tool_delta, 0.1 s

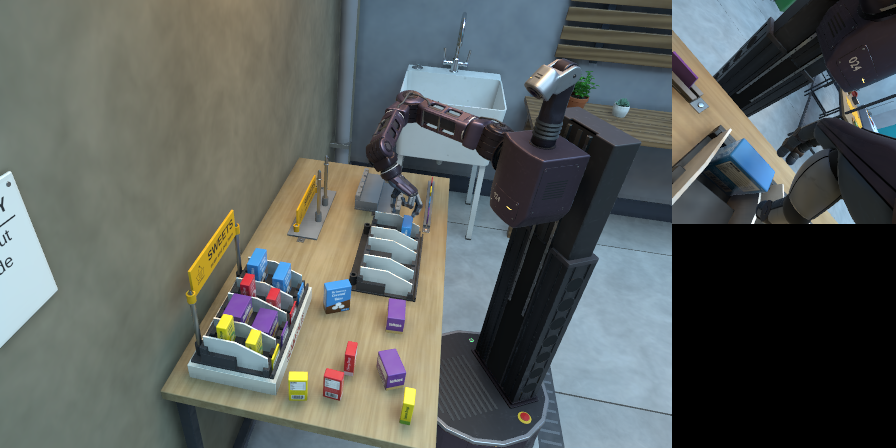R 239 828 1230, -6 97 -24, 97 0 -25, 48, tips 13 9 104, 20 69 105, 5 70 105, -8 34 55, -18 33 50. Base. Camera 965, 2 58 81, 100 -4 0

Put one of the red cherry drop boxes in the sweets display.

R467452505503500512500t500500500m500501500r500500500l500500499
